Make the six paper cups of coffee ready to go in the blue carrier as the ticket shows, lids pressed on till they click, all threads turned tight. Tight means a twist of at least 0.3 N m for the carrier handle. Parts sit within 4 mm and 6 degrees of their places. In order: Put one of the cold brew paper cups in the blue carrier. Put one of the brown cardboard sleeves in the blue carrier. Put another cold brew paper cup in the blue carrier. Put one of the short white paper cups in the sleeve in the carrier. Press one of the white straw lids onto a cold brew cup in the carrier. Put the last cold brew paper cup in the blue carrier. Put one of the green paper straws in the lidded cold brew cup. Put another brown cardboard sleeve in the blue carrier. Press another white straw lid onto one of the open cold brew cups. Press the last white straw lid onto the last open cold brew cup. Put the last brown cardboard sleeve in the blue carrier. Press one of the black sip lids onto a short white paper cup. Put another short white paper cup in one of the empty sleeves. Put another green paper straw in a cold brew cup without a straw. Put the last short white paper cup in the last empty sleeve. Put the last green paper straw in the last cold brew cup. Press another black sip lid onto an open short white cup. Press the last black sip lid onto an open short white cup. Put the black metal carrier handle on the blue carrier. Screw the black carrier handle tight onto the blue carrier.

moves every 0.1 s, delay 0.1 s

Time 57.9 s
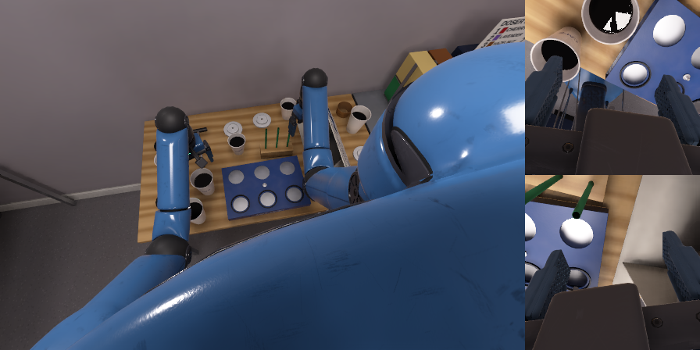C564 R541685391500600500586500551094e541643312 L445673343500600500586500551094e447639267 E469565

hold
E510497
E532491
E555485
E564483
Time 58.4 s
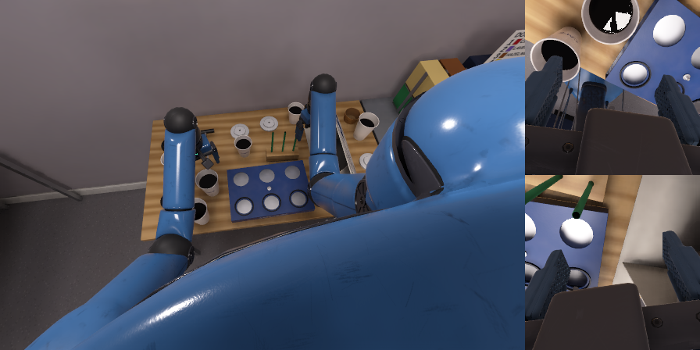C563 R552685387500600500590500544094e547644309 L453673346500600500590500544094e450639270 E474564

E551486
hold
hold
hold
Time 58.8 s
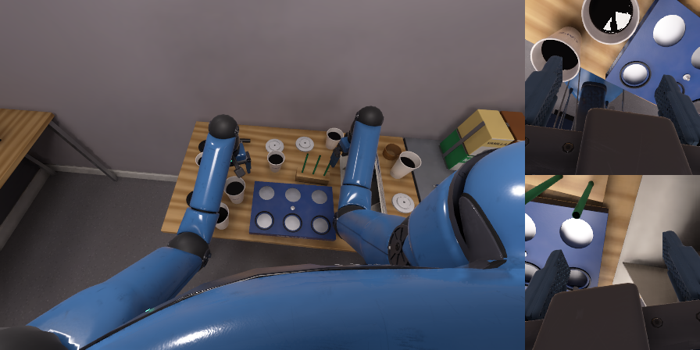C560 R582686372500600500597500525094e560644297 L477674353500600500597500525094e457640279 E485560

hold
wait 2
R495495505501500500500 L490504495502500501500
R489490511503500501500 L479508490504500501500
R481483517506500501500 L467513485506500501500
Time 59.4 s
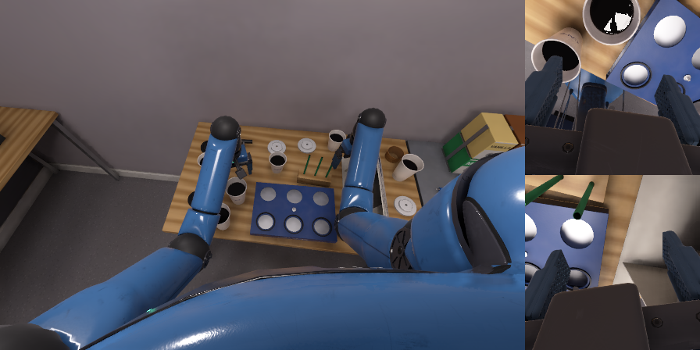C560 R582686372500600501597500524094e560644297 L476675352499600501597500524094e457641278 E486560

R476479523507500502500 L457515481507500502500
R473476526508500502500 L453515476506500502500
R472476527508500502500 L453513475504500501500
R473476527508500502500 L454511475503500501500
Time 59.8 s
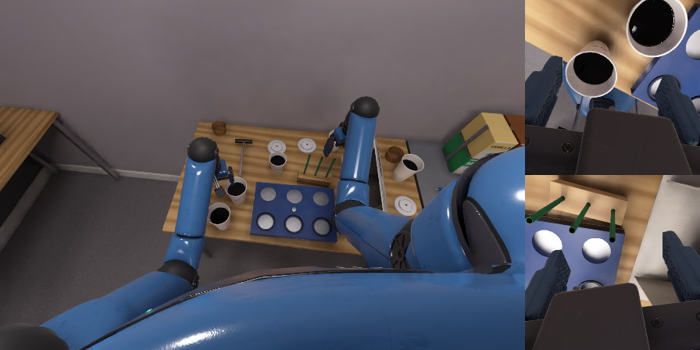C560 R572677382497599511597500524094e559643301 L459681344497599510597500524094e450648263 E486560

R475478525507500502500 L455510474502500501500
R480483520506500502500 L455509473
R486488514504500502500 L454508472
R493493507 L454508472
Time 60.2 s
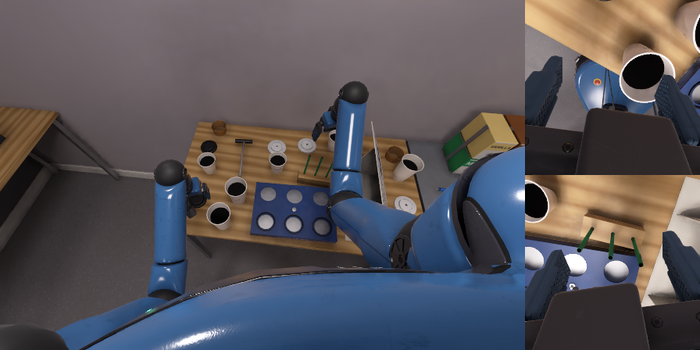C560 R562668393495598521597500524094e556640307 L438685333497599514597499524094e445651248 E486560

R498498501501500500500 L454508472
L454509472
L454509472
L454509473
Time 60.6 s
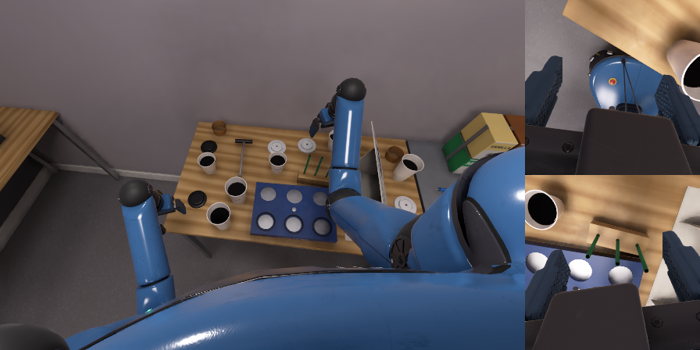C560 R560666395494597523597500524094e555639308 L418689320497599514597499524094e444652239 E486560

L454510473500500501500
L453511473
L453511473
L453510473
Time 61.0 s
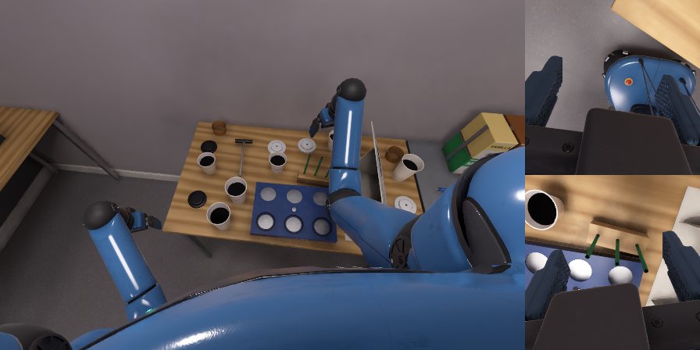C560 R560666395494597523597500524094e555639308 L397693308497599514597499524094e445652236 E486560

L453509474
L453509473500500501500
L456509474
L464507479
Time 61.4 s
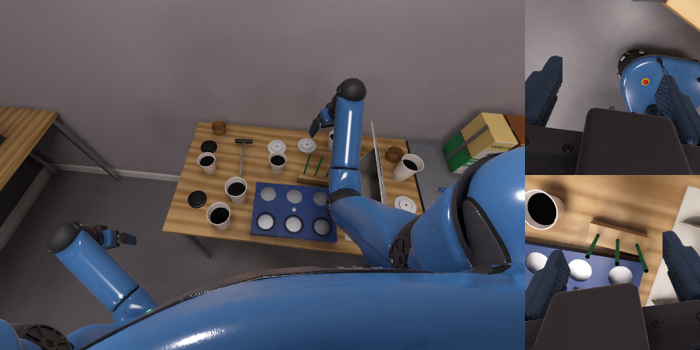C560 R560666395494597523597500524094e555639308 L377698296497599515597499524094e441652239 E486560

L474504485
L486502492
L495500498
hold
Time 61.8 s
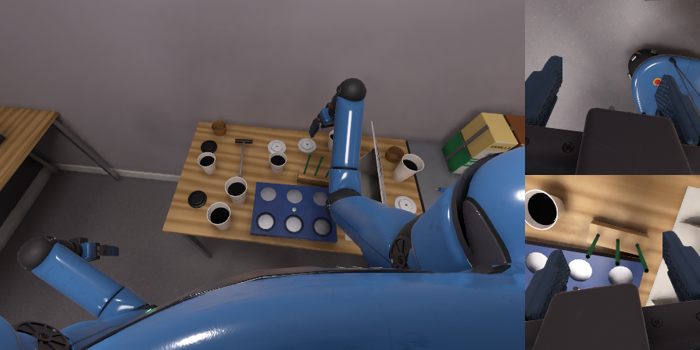C560 R560666395494597523597500524094e555639308 L365700289497599515597500524094e436652241 E486560

hold
hold
B499495496
B498487489
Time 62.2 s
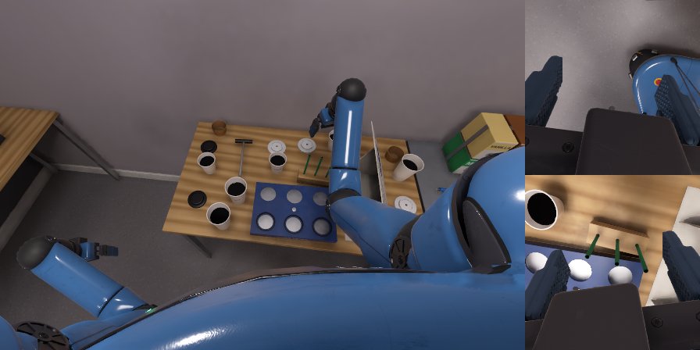C560 R560666395494597523597500524094e555639308 L365700289496599514597500524094e435652241 E486560

B497478482
B496469475
B494461469
B493455464
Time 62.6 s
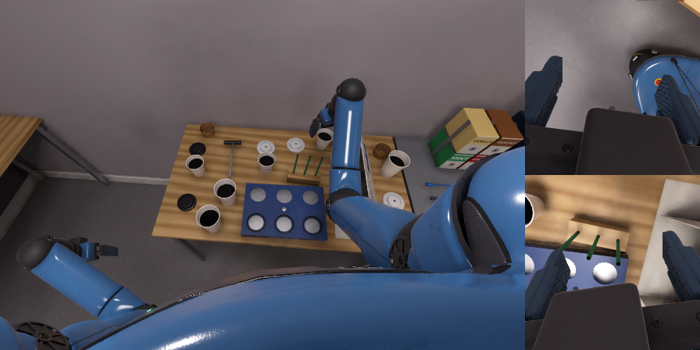C560 R561666395495597523597499524094e557639308 L366701289497599515597500524094e438652241 E486560

B492452461
B492449458
B491448457
B491449458
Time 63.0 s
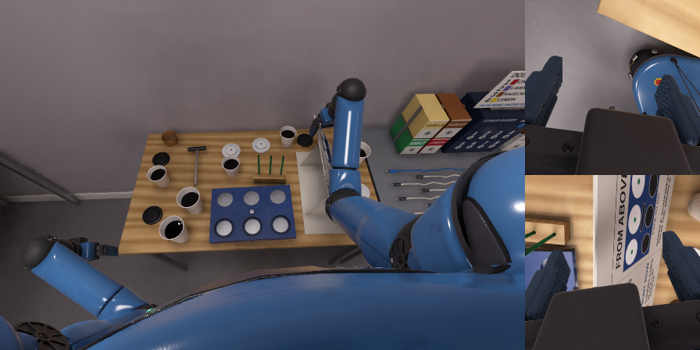C560 R560666394494597523597500524094e555639307 L365700289496599514597500524094e435652240 E486560

B492452460
B493455463
B494460467
B495467473
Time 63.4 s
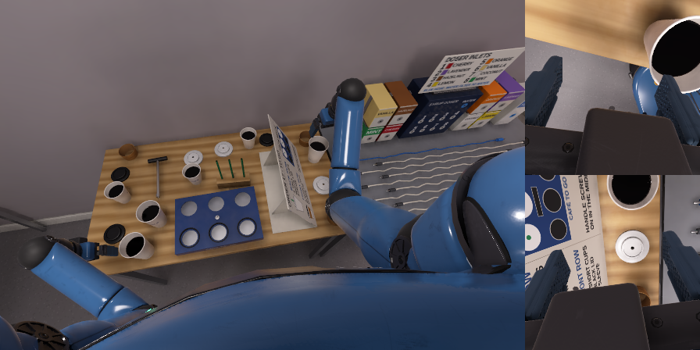C560 R559666395494597523597500524094e554639307 L364700289496599514597500524094e435652240 E486560

B496476480
R496498499 B498484487
hold
hold
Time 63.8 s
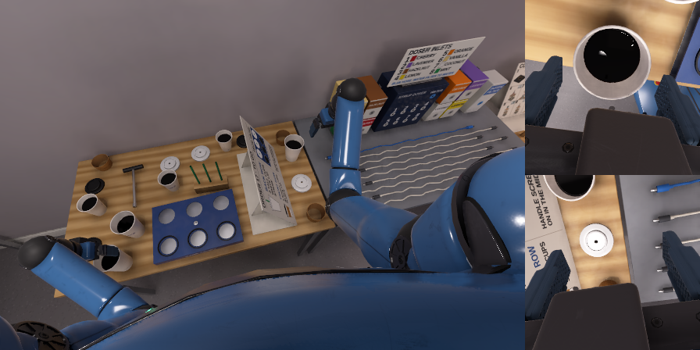C560 R559667395494597523597501524094e554639307 L364699289496599514597501524094e434652241 E486560

hold
hold
hold
hold
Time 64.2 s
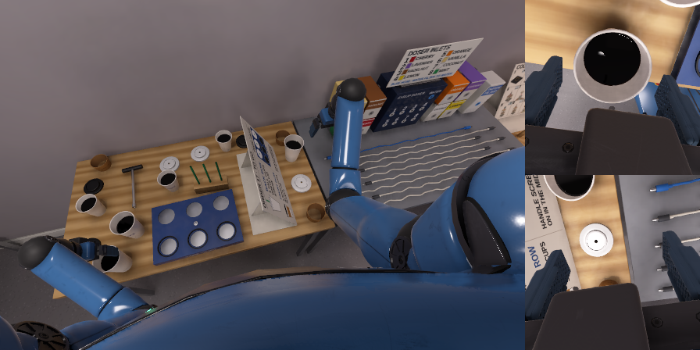C560 R560666395495597523597500524094e556639308 L365700289496599514597500524094e437652241 E486560

hold
hold
hold
hold
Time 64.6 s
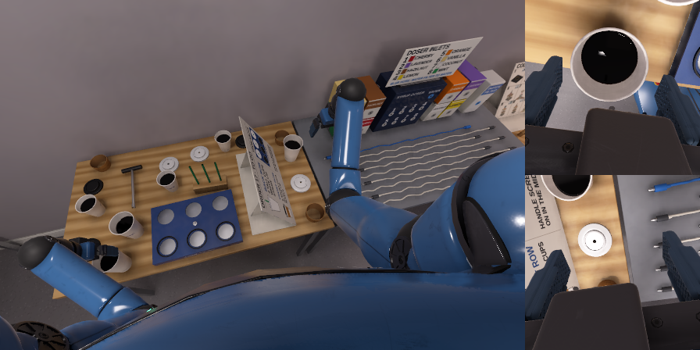C560 R560666395494597523597500524094e555639308 L364700289496599514597500524094e435652241 E486560

R499506492500497500500 L499508499
R499513483500492500500 L500516498
R499521474501488500500 L501521498
R499527466501485501500 L501522499
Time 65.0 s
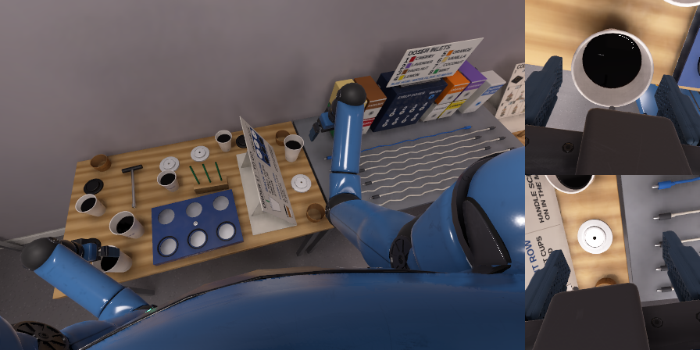C560 R560669391493597522596500529094e556641304 L365704289496599514597500524094e436652240 E486560

R499531462501483501500 L500517500
R497532463501482501500 L499511500500500500483
R497534463501483500500 L499506500
R498535463501483500500
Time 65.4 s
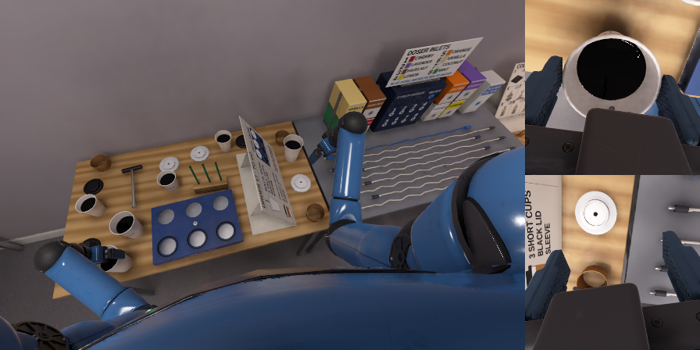C560 R558682376486597522585500553094e554648287 L365711289497599514597500524094e436652241 E486560

R498534463501483501500 L500501500
R498534463501483501500
R497535462501483501500
R497535462500483501500
